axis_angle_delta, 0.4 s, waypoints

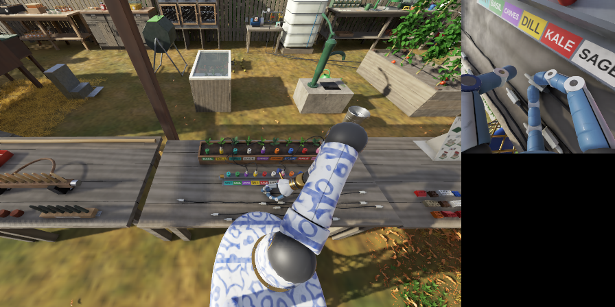R 385 -63 12, 6 65 -76, -5 -76 -65, 28, tips 0 -43 144, 11 -5 141, -11 -3 141. Base. Head 0 51. Camera 16 151 826, 63 0 -78, 0 -100 0

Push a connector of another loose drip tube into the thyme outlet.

position: 1.1 0.8 1.3; rotation: -0.05 -0.02 1.00 1.9; gripper: 2.7; thumb: 0.0 0.0 0.0; index: -2.1 -0.1 -1.2; middle: 2.0 -0.2 -1.3
base: 0.0 0.0 0.0
head: 0.1 0.0
